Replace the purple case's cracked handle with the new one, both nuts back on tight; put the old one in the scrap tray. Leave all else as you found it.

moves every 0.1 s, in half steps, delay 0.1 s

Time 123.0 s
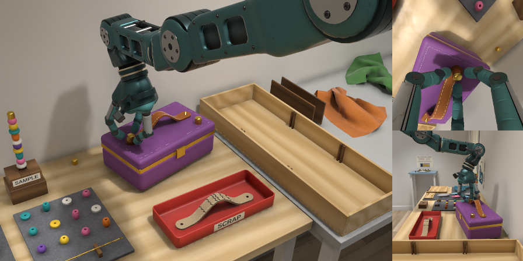C535 R469661481484598511420481556028t500478652i519511652m481511653e501584433

R501496503500374500500
R501496503500374500500
R500500500502376501500
R497500501502376501500
R497500501503376499500
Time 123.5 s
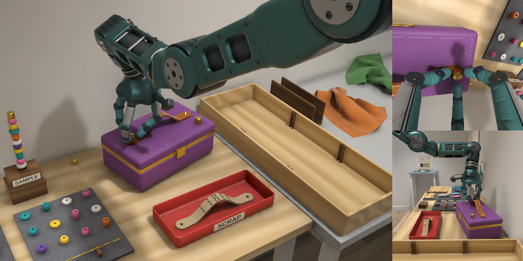C535 R468661481481598492409480463028t500478652i519511652m481511653e503592428

R499500502501376498500
R498502499500376500500
R500504500500376500500
R499504502502384501500
R499504502502426501500
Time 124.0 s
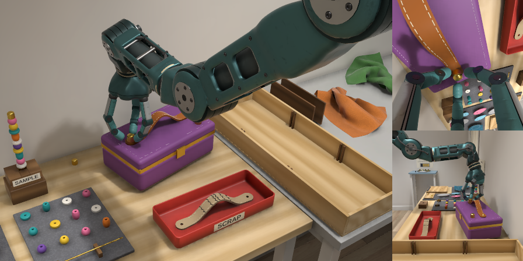C535 R468661481499598480493480402028t500478652i519511652m481511653e507600422

R500502500502470501500
R500500500500494500500
hold
hold
R503500499500502500500t500502501i498499501m503498500
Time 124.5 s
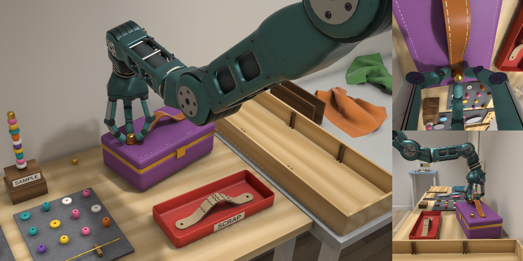C535 R468662481503598481516481403028t500478652i519511652m481511653e508601422

R503502499500504500500t500504501i496498501m505497500
R501502498500506500500t500505500i496498500
R500500500500508500500m502499499
R500500500500508500500t500509496i489494494m511494494
R500500500500514500500t500516492i480488488m520488488
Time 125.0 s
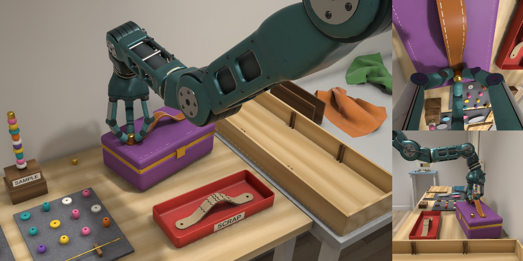C535 R468662481502598481511481402018t500483652i515509652m485508652e508601422

R501500498500554500500t500520488i474485481m527484481
R503498499500596500500t500514493i481489489m520489488
R503500499500618500500i482490489
R503500499500624500500t500515492i480489487m521488486
R501500498500624500500t500517490i478487485m523487484
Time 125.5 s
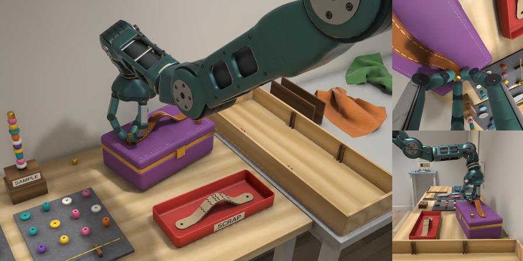C535 R469662481487598485439480424011t500486651i512507651m488507651e505598424

R501500498498624499500
R499500497498624499500t500516491i479488486m522487485
R499500497498624499500
R498500499500624500500
R496500498500624500500
